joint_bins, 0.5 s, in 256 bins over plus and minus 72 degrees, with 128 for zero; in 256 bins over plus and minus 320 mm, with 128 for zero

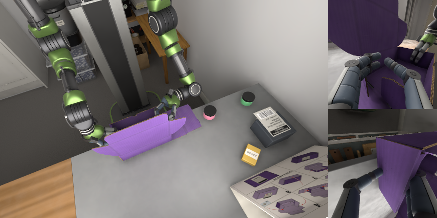R joints -3 -8 87 -9 -69 -82, 442 -144 26, 19 53 -83, -9 85 53, 7, tips 0 -7 139, 12 19 145, -12 16 145. L joints 14 7 37 82 -98 -50, 463 83 90, 68 -73 4, -73 -68 -5, 7, tips 0 13 145, 12 -12 146, -12 -12 146. Torso joints 725. Base. Camera 847 -5 753, -54 15 -83, 38 92 -8

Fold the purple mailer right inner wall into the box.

123 125 141 122 122 133 16 128 127 128 128 134 129 128 132 129 130 119 149 129 125 140 31 128 130 128 128 126 128 128 126 128 128 128 128 128
